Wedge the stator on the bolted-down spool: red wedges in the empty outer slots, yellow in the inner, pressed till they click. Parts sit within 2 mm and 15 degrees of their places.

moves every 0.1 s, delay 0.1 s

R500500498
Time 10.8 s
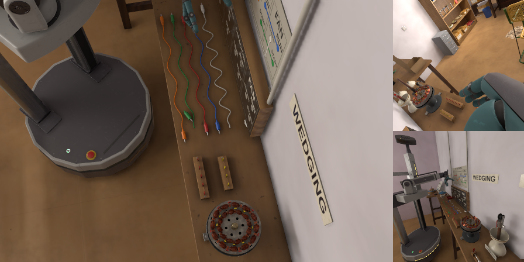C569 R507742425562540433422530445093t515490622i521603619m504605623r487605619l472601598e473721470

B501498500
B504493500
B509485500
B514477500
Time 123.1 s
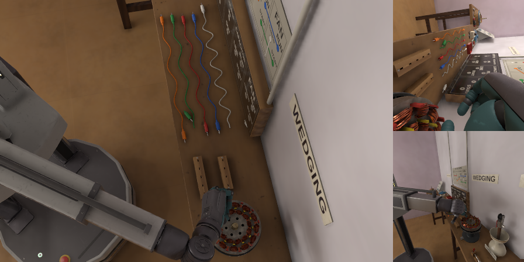C569 R520792306566571524471495596000t526532608i519559604m507536586r491532579l482532570e475753277

Rt492504496
R500498499t496502498
hold
hold
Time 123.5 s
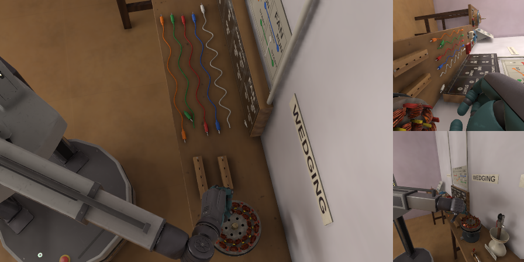C569 R520790306566571524471495596000t518536604i519559604m507536586r491532579l482532570e475752278

Rt499499499i499501500
R499496499t499496500i499504501
R499490497t500492500i499508501
R495483491t500490502i499510501
R490478484t499490501i498511500
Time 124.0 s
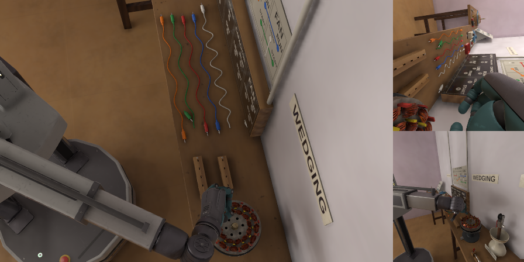C569 R519788305566571524471495596005t518531604i518565605m507536586r491532579l482532570e474750277

R482480473t499489502i499511500
R476484464i499508500
R474488461
R476490464
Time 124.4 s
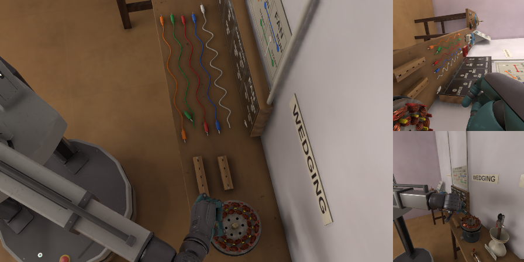C569 R510779292566571524471495596023t517519606i517577605m507536586r491532579l482532570e466742266

R479492468
R483494472
R486495478
R489496483
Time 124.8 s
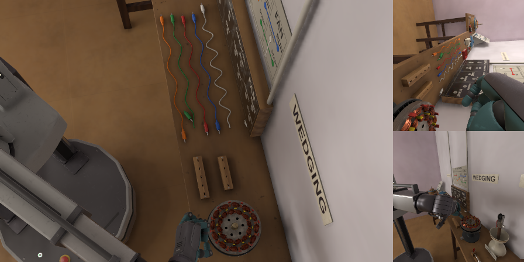C569 R502777281566571524471495596024t517518606i516578605m507536586r491532579l482532570e460740258

R493497488
R496499492
hold
hold
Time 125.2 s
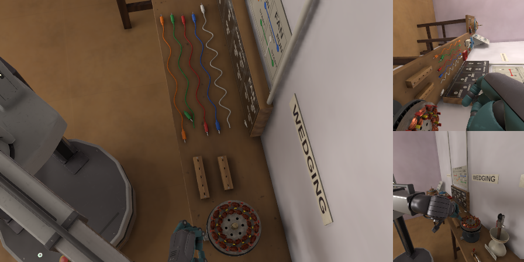C569 R500776277566571524471495596024t517518606i516578605m507536586r491532579l482532570e458739254

hold
R500499499
hold
hold
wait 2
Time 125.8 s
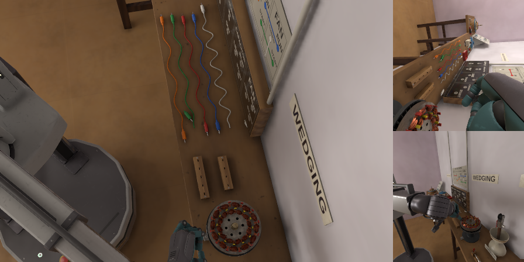C569 R500775277566571524471495596024t517518606i516578605m507536586r491532579l482532570e457739254

hold
hold
hold
hold
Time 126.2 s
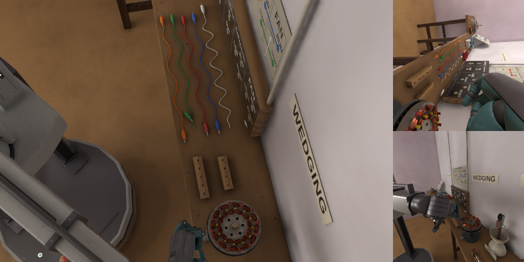C569 R500775277566571524471495596024t517518606i516578605m507536586r491532579l482532570e457739254

hold
hold
hold
hold
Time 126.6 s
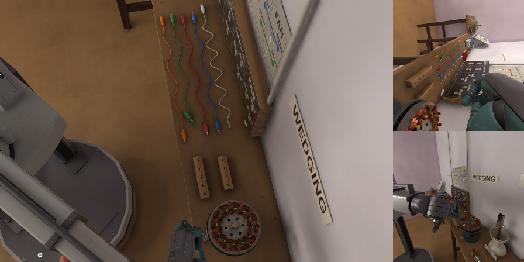C569 R500775277566571524471495596024t517518606i516578605m507536586r491532579l482532570e457739254

done
